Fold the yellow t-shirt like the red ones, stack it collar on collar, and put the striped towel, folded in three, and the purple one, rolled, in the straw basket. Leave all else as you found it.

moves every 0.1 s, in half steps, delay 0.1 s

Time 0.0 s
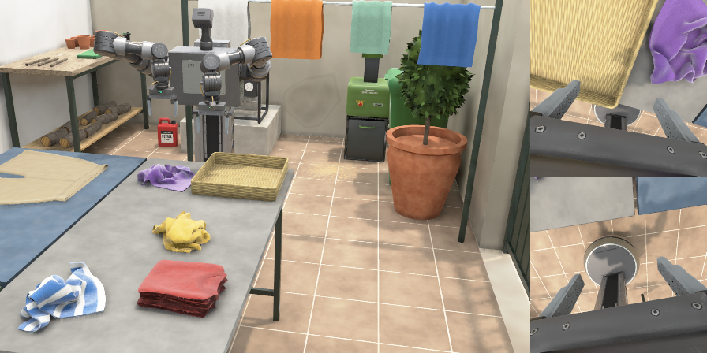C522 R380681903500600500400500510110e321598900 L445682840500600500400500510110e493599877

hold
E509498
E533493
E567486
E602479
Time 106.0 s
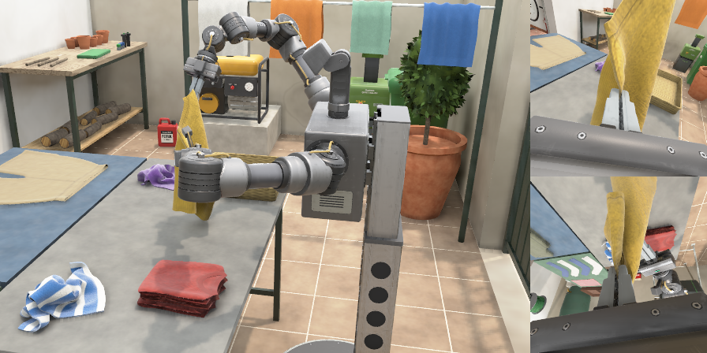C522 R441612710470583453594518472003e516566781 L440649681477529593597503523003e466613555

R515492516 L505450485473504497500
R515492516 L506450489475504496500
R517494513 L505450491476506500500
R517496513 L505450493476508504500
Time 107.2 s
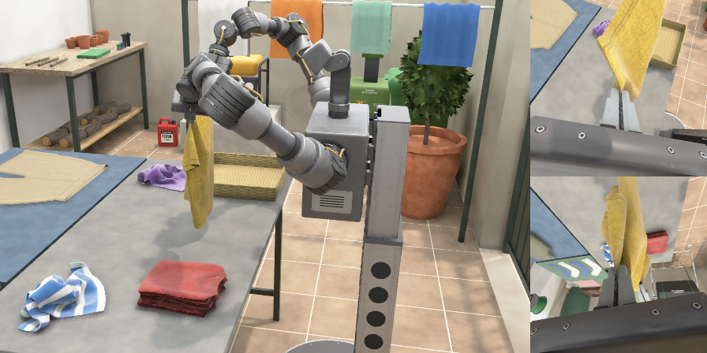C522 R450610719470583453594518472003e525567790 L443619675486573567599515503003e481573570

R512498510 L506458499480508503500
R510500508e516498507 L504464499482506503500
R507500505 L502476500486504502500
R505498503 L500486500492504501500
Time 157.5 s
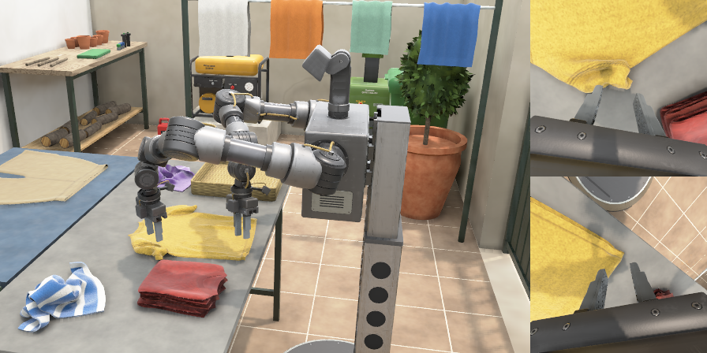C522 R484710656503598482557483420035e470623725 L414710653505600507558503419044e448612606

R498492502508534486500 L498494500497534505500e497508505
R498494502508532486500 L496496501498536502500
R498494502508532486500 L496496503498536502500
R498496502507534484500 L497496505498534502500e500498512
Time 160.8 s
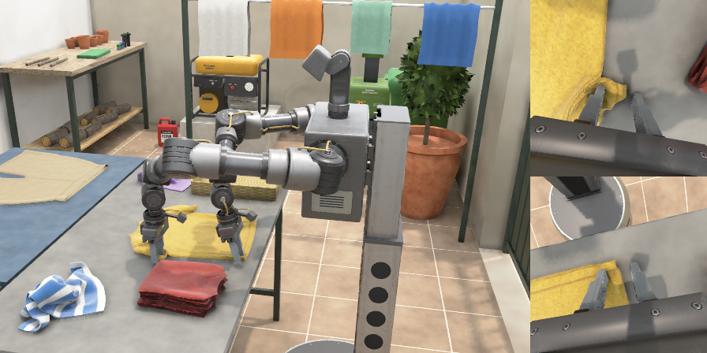C522 R482727650525596492482496402035e471637713 L417728649501600500482501402041e446626605

R500500500 L500500500
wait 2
R502502500 L500502500
L500504500
R502504500 L500506500
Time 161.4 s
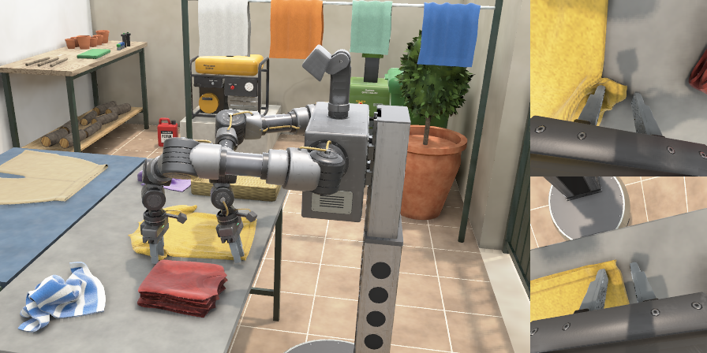C522 R482728650525596492482496402035e471638713 L417728649501600501482501402041e446627605

R500504500
R500506500
L500504500
R502506500
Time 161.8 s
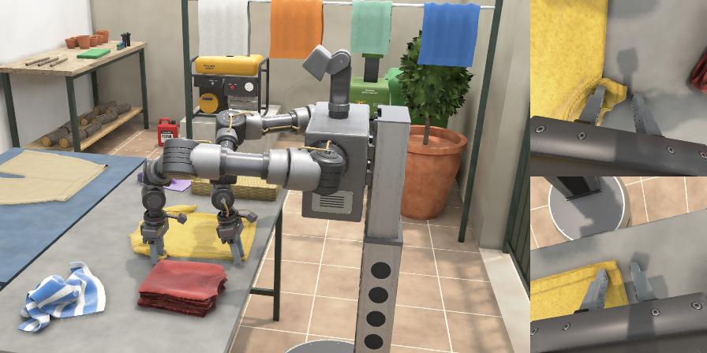C522 R482728650525597492482496402035e471638712 L417728649500600501482501402041e446627605

L500506500
R500504500
R500504500500500500490 L500504500498500500490
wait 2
L502504498500500500497
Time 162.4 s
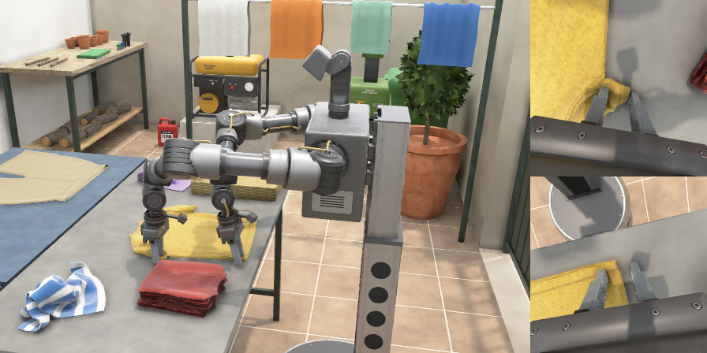C522 R482728650525597492482497402035e471638712 L417728650500600501482501402031e446627605

hold
hold
R500504500498500500492 L500506498498500498490
L500506498498500498490
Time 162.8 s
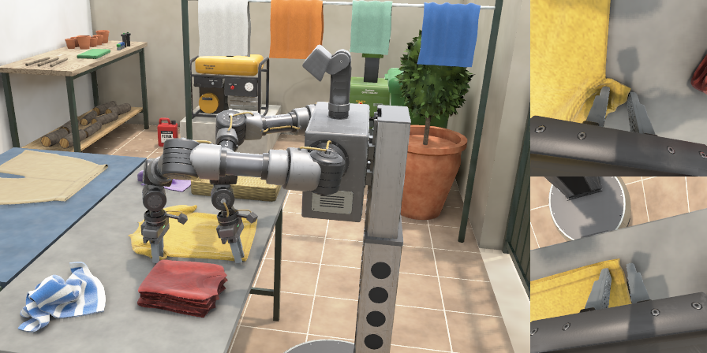C522 R482728650525597492482497402017e471638712 L417728650500600501482501402018e446627605

R500502500500500498497
R500504498500500498492
L499504496500500500491
hold
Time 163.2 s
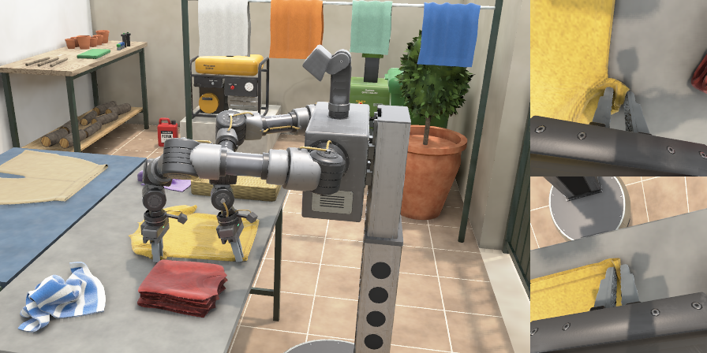C522 R482728650525596492482497402008e471638712 L417728650500600501482501402009e446627605

hold
R502504500 L500506498
R500504500500500500495 L500506498498500498495
hold
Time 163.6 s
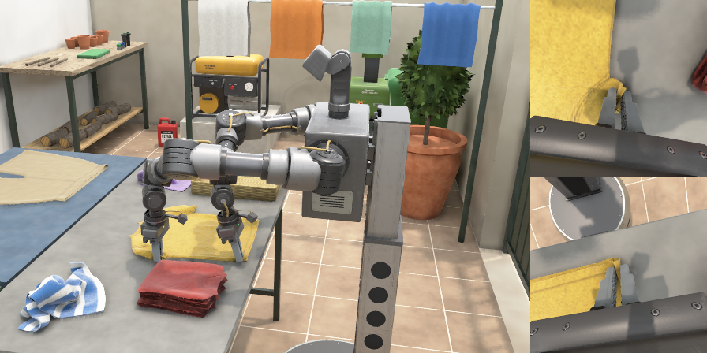C522 R482728650525596492482496402003e471638712 L417728650500600501482501402004e446627605

hold
R500506500
hold
R500504500500500500490 L499506496500500500490
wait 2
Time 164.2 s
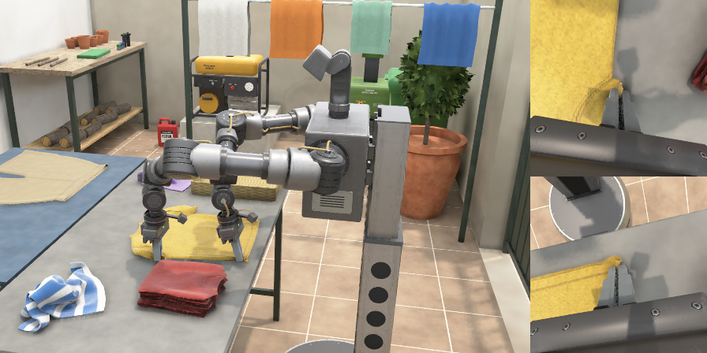C522 R482728650525596492482496402002e471638712 L417728650500600501482501402004e446627604

hold
L500504498
R500502500498500500500 L500500498
R500498500 L500494500
R498492502496500503500 L499482506498498500500
R499486504495500505500 L500472512
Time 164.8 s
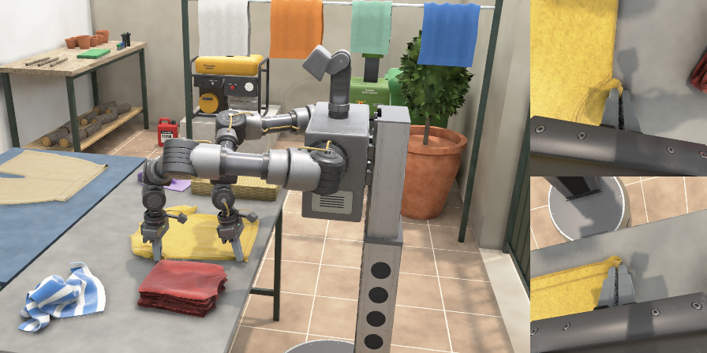C522 R482728650525596491482496402002e471638714 L417728650500600501482501402004e446626605

R499480508493500505500 L501464518498500500500
R502478510493500505500 L502460522
R500478510491500506500 L501458526498500502500
R502478512491502506500 L501462528496500503500
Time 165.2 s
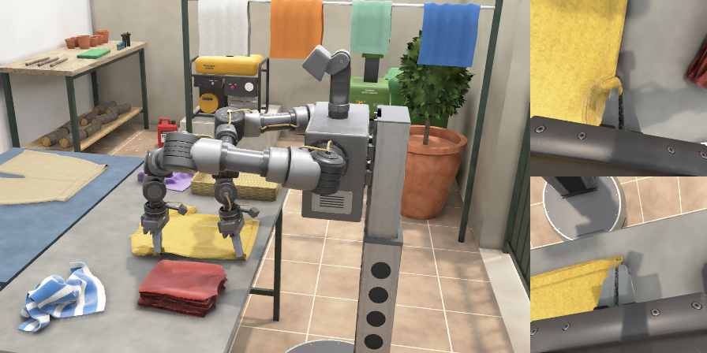C522 R482724652521597487482490402002e470636720 L417720653500600500483500401004e446621608

R503480516489502506500 L499464531497500505500
R503480520489502506500 L500468536497500505500
R504482522489500506500 L503472538497500507500
R504486522489502508500 L503478542497500507500
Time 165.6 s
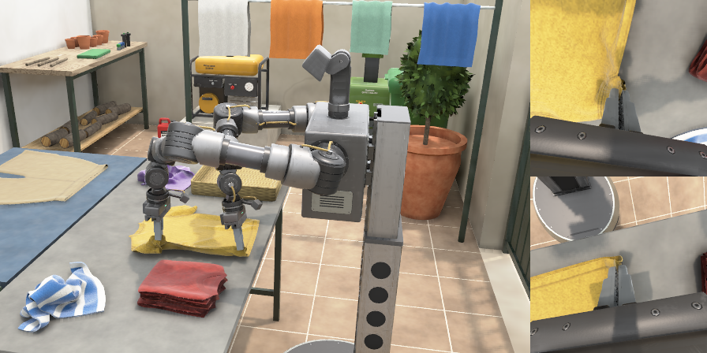C522 R483720655516596479482482403002e468634729 L417713660497600497483497402004e447617615

R504490524487502508500 L503486542497500507500
R505494526487502508500 L504492544495500507500
R505496528485502509500 L502494546493500507500
R505496530485502509500 L504496548493500507500
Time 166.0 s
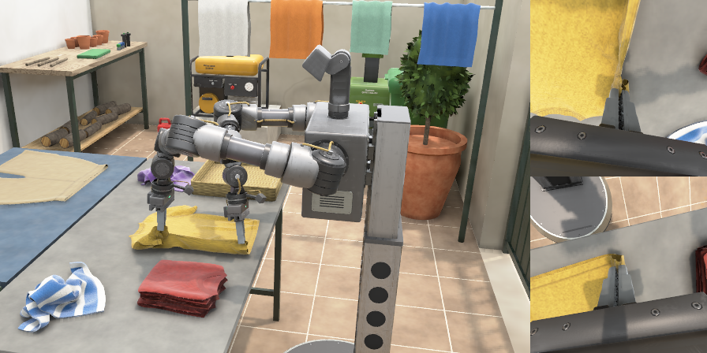C522 R484718660510595470482472406002e468636740 L418710669492600495483493402004e449615624

R505498530487502508500 L504500548493500507500
R505500528488502510500 L504504546493500507500
R505506526488502510500 L502510544494500509500
R505510526487502508500 L501518542494500509500
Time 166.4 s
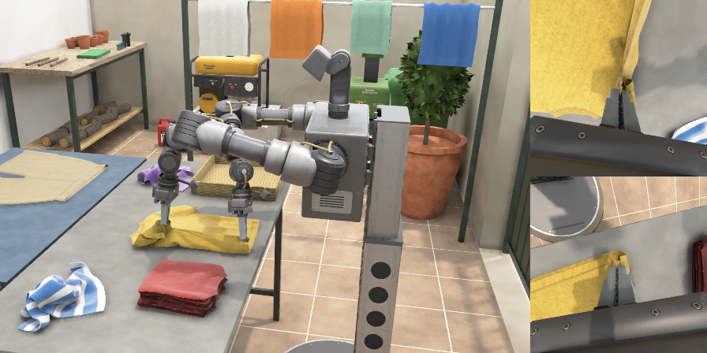C522 R485718666503592461483462409002e469639752 L418710679487599490484488402004e451617637

R504514524487502506500 L501524540494500509500
R504516522485502509500 L503528538494500509500
R503518520487502508500 L504532534494500509500
R505518517489502508500 L505534530494500509500
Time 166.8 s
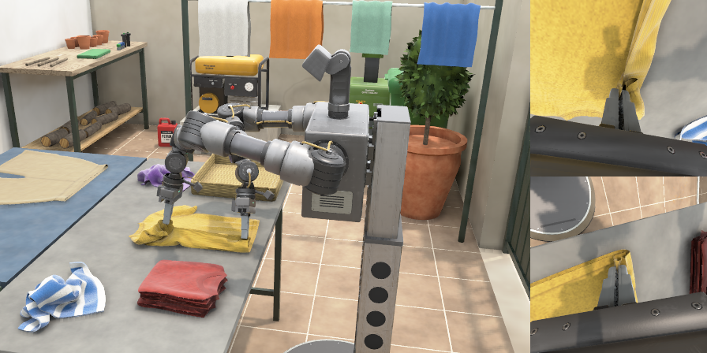C522 R485721671497588453484453413002e472646763 L419716687481597485485482403004e454622648

R504518513491502508500 L504532524495500509500
R504518511491502508500 L503530520495502507500
R501514508493502505500 L500522512497502505500
R501508504 L501516506499500504500
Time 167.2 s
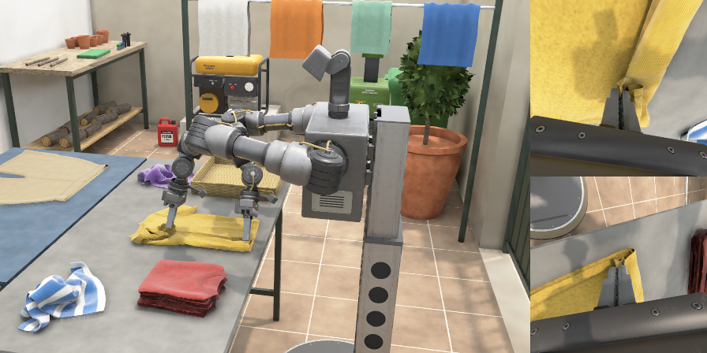C522 R486724674491585447485447417002e475654770 L419722692475595481485477404004e457628655

Re501500506 L500506502
hold
hold
hold
